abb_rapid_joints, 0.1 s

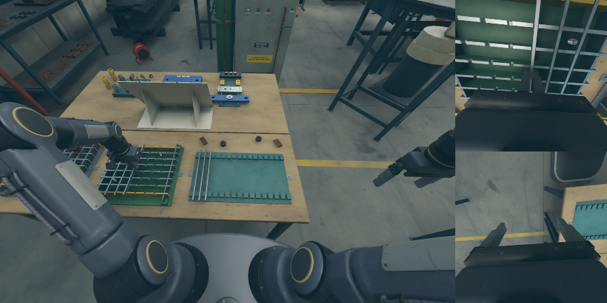R joints 21 -1 -19 98 -17 71 -36, 294 -488 259, 0 0 -100, 0 100 0, 110. L joints 27 36 -2 92 -23 45 -13, 451 429 51, 0 0 -100, 0 100 0, 5. Torso joints 521. Base. Camera 46 2 722, 60 2 -80, 3 -100 0
T_ROB_R: MoveAbsJ [21.2,-1.1,-18.5,98.0,-16.6,70.6,-36.0], vmax, fine, tool0;
T_ROB_R: g_MoveTo 110.0;
T_ROB_L: MoveAbsJ [26.9,35.6,-2.3,92.2,-23.2,44.9,-13.3], vmax, fine, tool0;
T_ROB_L: g_MoveTo 4.7;
Set_torso [521.3];
Set_base [0.0,0.0,0.0];

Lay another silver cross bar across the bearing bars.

T_ROB_L: MoveAbsJ [27.1,36.5,-2.5,92.2,-23.4,43.9,-13.2], vmax, fine, tool0;
T_ROB_L: g_MoveTo 0.0;
Set_base [0.1,-0.1,0.0];
